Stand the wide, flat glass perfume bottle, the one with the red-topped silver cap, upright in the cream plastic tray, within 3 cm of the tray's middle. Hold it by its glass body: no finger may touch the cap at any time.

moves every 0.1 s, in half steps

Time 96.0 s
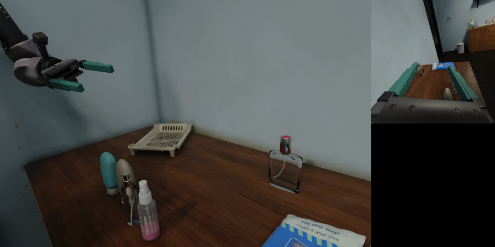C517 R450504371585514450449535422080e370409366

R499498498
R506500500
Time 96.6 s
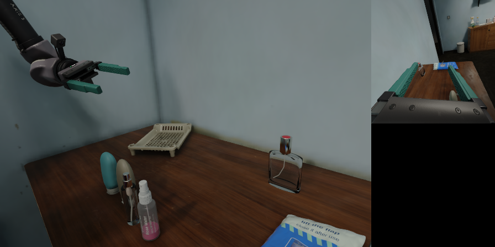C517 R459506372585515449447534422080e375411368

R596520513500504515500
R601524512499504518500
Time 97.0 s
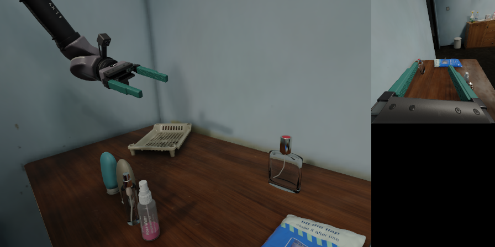C517 R483512375579528445439524425080e391416368

R599528511501504525480e593522489
R597532511502504523500e593530487
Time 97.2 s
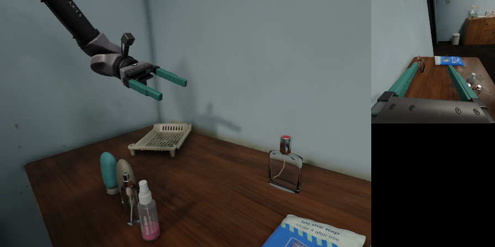C517 R494516377575535444435518426080e401418367

R595532508502504523500
R593536508502504523500
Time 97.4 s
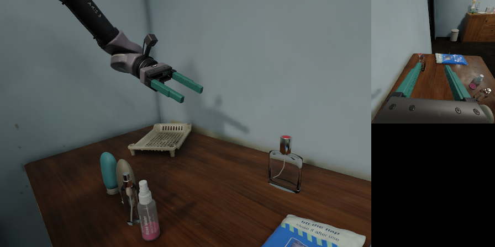C517 R502519378571540443433514427062e411422366

R593540508504502524500
R590546505504502522500
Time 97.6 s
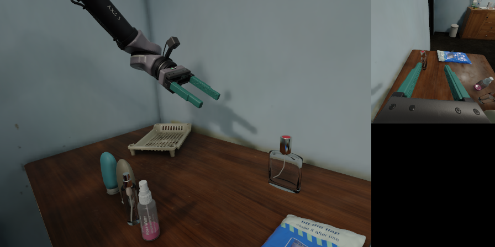C517 R516525379565548442431507428060e421428364

R587552502505502520500
R581560500505500518500
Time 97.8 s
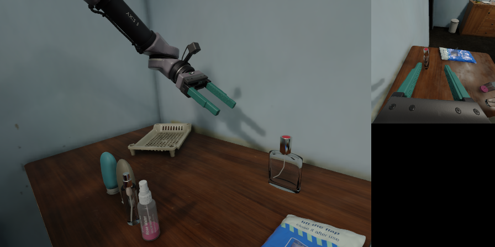C517 R523530379562553442430504429060e429436362

R574564496504500514500
R557566491504500509500
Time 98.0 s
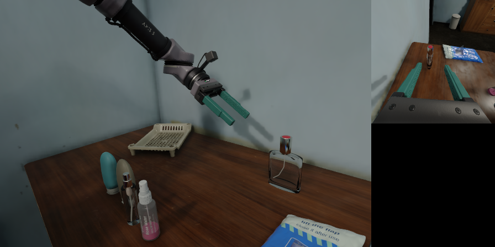C517 R533540378558558442429500430060e437445360

R539560488
R523544492
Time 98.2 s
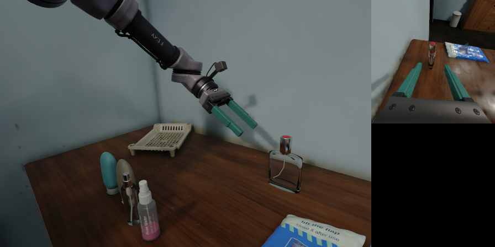C517 R537546377557559442429500430060e441453359

R512532493
R504516495
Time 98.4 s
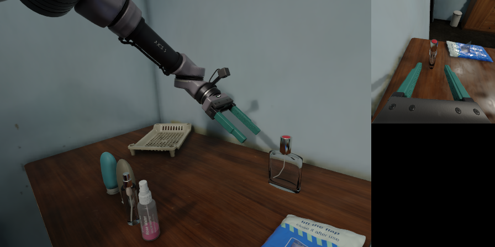C517 R538549377557559443429500429060e442457358

hold
R498496499
hold
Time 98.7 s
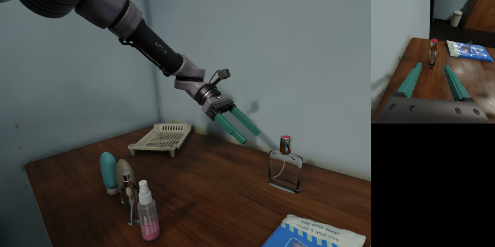C517 R538550377557559443429500429060e442458358

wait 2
R496496499
R494494498
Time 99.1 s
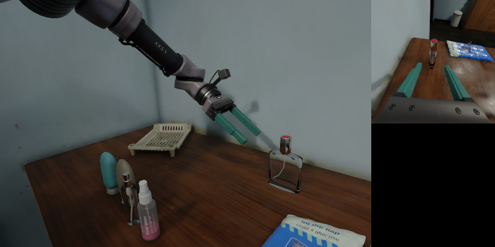C517 R538550377557559443429500429060e442458358

R494492498
hold
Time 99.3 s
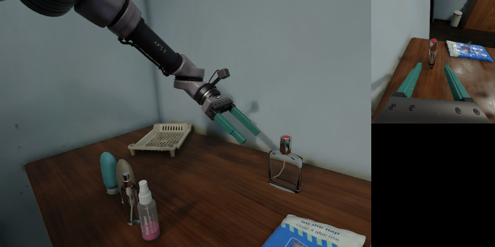C517 R538549377557559443429500429060e442457358

hold
hold
R504504493
